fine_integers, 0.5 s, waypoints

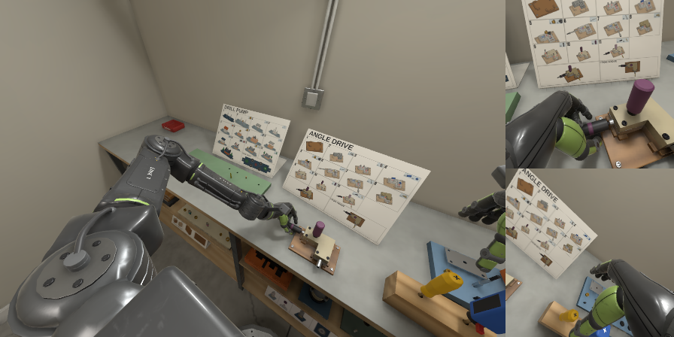R 457 -192 314, 0 0 -100, 100 0 0, 96, tips 15 -12 123, 21 106 124, 4 106 125, -13 107 122, -28 104 102. L 462 128 32, 4 -55 -84, -100 -7 0, 21, tips 15 -22 124, 15 -72 125, 7 -43 74, -10 -41 66, -22 -39 60. Base. Head 36 40. Camera 93 50 607, 62 45 -64, 58 -81 0
45681,-19158,31411,-22207,-22199,29,9600,1497,-1204,12306,2110,10565,12424,396,10634,12532,-1253,10669,12162,-2814,10437,10222,46190,12824,3212,19686,-18282,5829,2088,1534,-2184,12390,1507,-7216,12528,651,-4329,7423,-1000,-4060,6551,-2160,-3932,5956,0,0,0,6200,6966

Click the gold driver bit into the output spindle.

45692,-19196,31399,-22213,-22201,18,9600,1492,-1200,12307,2113,10562,12425,393,10631,12533,-1256,10666,12164,-2815,10434,10224,46738,15508,6990,19682,-18294,5833,1488,1535,-2584,12390,1507,-6716,12528,646,-4354,7358,-1002,-4063,6536,-2089,-3932,5885,0,5,5,6224,6966
